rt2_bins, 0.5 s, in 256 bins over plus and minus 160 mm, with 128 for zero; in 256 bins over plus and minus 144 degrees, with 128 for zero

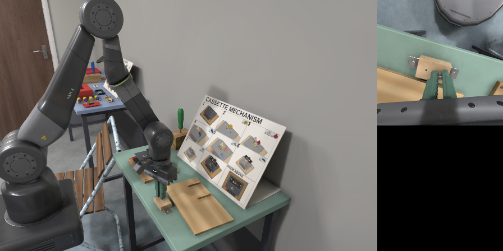R 432 -84 35, 0 0 -100, -40 91 0, 8. Camera 165 -759 607, 44 80 -40, 88 -47 2

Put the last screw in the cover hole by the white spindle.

0 134 149 185 128 128 143 255
